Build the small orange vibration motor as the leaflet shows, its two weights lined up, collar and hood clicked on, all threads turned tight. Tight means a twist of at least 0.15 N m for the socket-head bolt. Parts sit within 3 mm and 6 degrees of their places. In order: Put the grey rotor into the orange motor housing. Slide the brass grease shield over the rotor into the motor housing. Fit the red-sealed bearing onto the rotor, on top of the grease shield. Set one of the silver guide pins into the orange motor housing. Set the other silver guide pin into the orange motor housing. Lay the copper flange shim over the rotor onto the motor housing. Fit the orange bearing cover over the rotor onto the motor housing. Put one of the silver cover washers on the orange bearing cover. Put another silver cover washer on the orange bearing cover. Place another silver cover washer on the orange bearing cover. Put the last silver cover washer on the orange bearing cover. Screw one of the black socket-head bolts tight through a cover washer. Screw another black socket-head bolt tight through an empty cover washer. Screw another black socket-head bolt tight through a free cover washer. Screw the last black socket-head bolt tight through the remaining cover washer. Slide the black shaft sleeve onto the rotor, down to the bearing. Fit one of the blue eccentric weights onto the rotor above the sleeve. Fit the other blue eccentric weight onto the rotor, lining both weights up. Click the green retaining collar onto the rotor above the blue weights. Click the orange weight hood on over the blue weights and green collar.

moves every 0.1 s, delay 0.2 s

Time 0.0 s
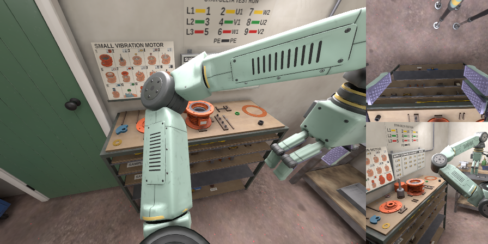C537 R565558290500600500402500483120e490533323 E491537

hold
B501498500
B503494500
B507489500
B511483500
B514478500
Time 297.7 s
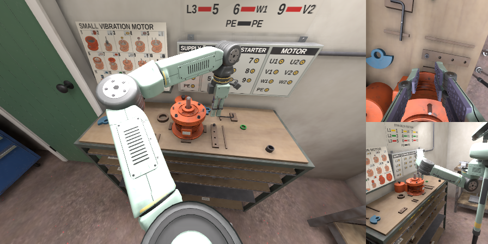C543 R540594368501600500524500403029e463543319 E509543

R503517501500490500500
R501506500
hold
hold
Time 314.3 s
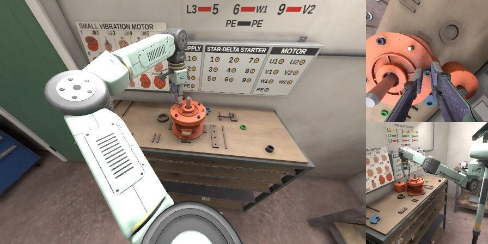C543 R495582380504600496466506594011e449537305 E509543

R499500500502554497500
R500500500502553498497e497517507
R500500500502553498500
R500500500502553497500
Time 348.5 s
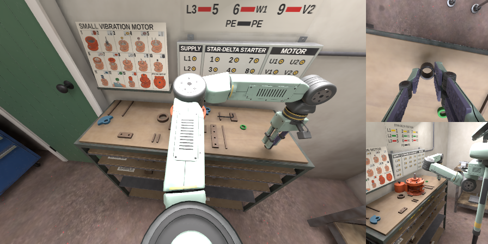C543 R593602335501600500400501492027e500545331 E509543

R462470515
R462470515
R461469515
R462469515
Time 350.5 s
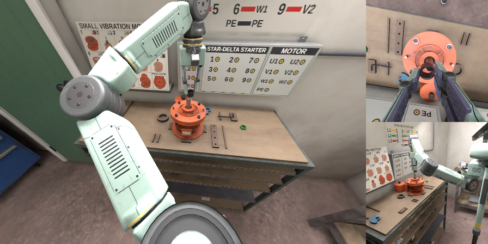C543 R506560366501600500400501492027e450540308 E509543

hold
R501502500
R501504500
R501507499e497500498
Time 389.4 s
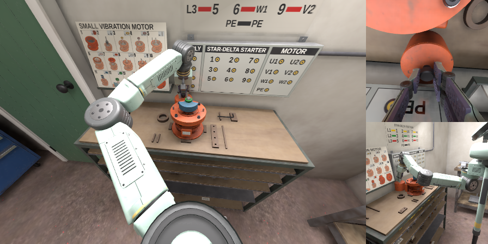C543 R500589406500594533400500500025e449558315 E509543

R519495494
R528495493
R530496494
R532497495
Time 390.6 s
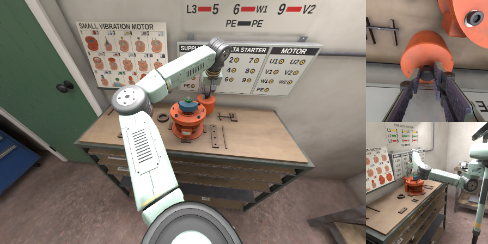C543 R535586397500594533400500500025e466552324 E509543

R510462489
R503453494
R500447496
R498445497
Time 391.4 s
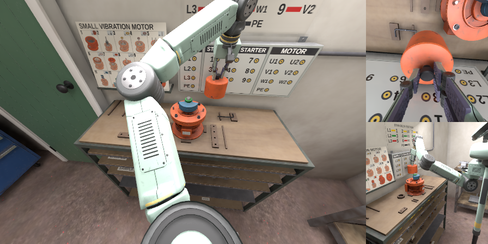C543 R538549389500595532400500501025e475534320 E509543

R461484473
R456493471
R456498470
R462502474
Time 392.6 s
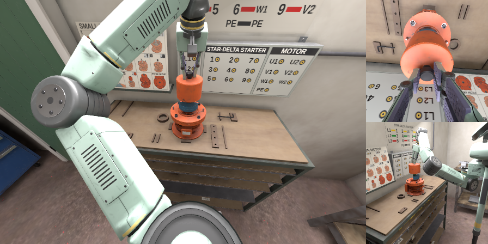C543 R506543366500594533400500500025e446536302 E509543

R500510499
R500516500
R500519500
R499521500e492508497
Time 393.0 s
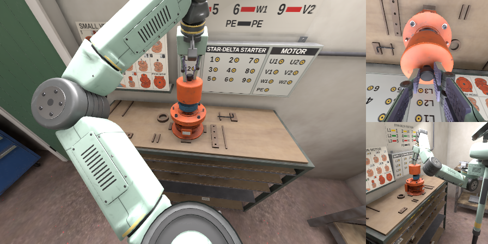C543 R506547366500594533400500500025e444538302 E509543

R499522499e491503492
R500522499e492503493
R500519499e494506497
R500514500e496506499
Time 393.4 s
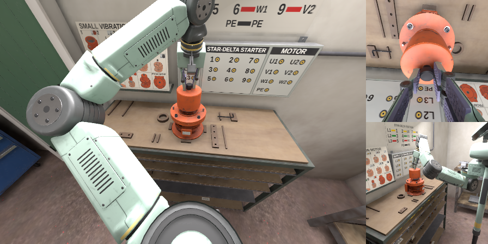C543 R506557366500594533400500500025e441541299 E509543

R500508500
R500506499
R500506500
R500507501
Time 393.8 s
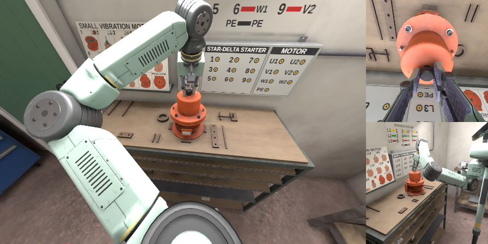C543 R506562366500594533400500500025e439543299 E509543

R500509501
R500513501
R500515501
R500516502
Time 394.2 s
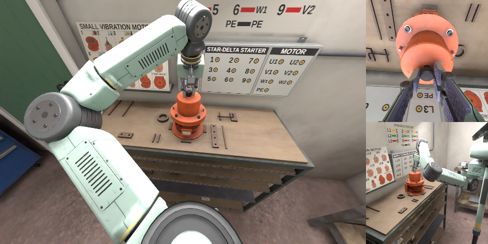C543 R506563366500594534400500500025e439544299 E509543

hold
hold
R501511501
R501506500
R500501500
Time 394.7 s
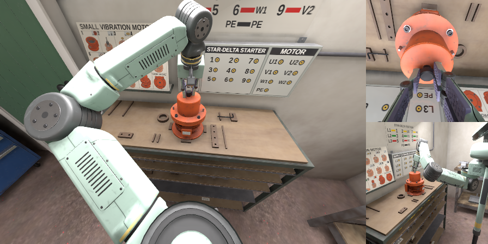C543 R506563366500594534400500500025e439544299 E509543

R500497499
hold
hold
R501496499
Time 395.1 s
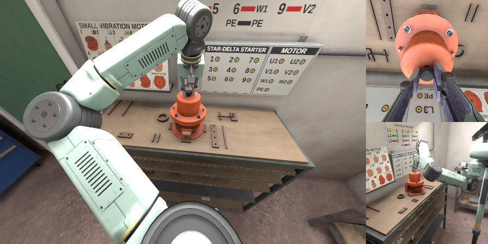C543 R506562366500594533400500500025e439543299 E509543

hold
hold
R500499499
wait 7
R500500500500500500517
hold
hold
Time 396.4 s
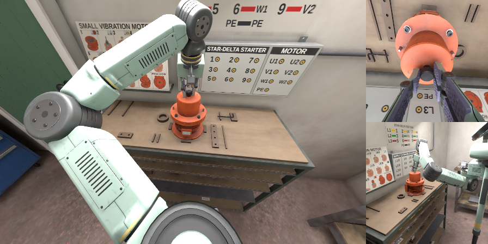C543 R506563366500594533400500500025e439543299 E509543

hold
hold
hold
hold
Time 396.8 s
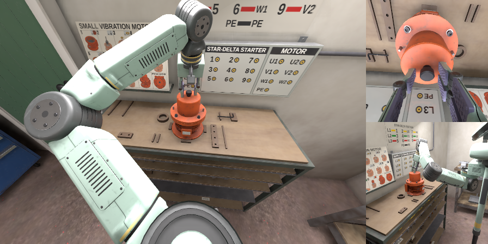C543 R506563366500594533400500500042e439543299 E509543

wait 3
R500497500
R500496500
hold
hold
R500498500
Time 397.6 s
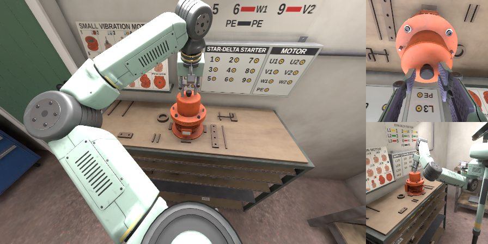C543 R506562366500594533400500500042e440543299 E509543

R501491499
R501484499
R501480499
R500481497499500500540
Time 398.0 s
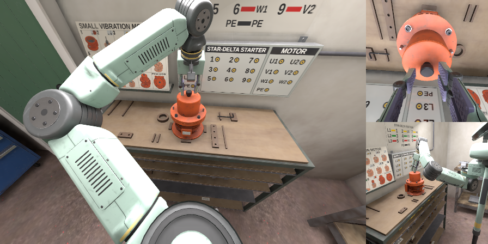C543 R506558366500594533400500500042e441541299 E509543

R498491485496500500540
R497501471493500500540
R495506458490500500540
R494507449487500500540e488500484
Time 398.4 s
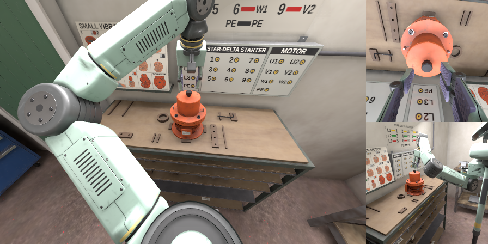C543 R506554359500596528400500500057e441538297 E509543

R494508445486500500540e487490474
R494508445486500501540e488489472
R495507452487500500537e490496480
R496506463489500500500
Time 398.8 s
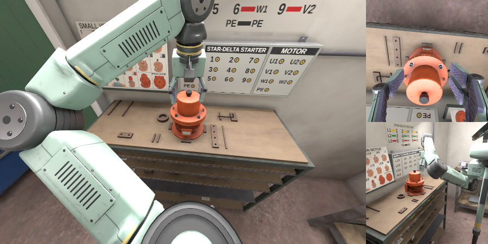C543 R504557336500600510400500500092e435536288 E509543

R497504480
R499501493
R500500499
hold
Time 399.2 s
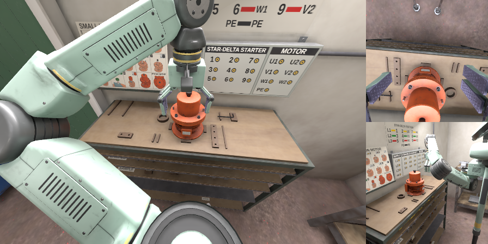C543 R503558326500600501400500500120e433537284 E509543

hold
hold
R500501500
R500502500
hold
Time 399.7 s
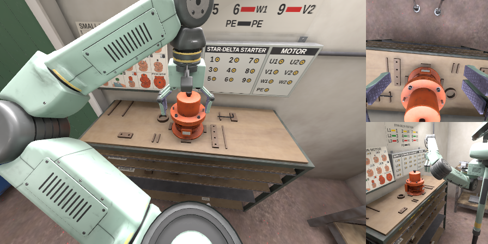C543 R503559326500600500400500500120e433537284 E509543

hold
hold
hold
hold
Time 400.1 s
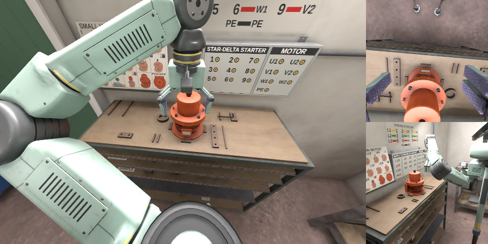C543 R503559326500600500400500500120e433537284 E509543

hold
hold
hold
hold
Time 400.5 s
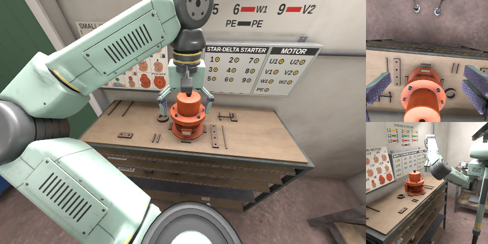C543 R503559326500600500400500500120e433537284 E509543

hold
hold
hold
hold
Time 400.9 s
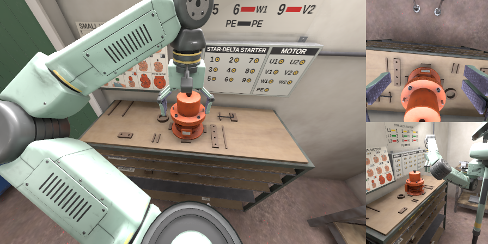C543 R503559326500600500400500500120e433537284 E509543

done
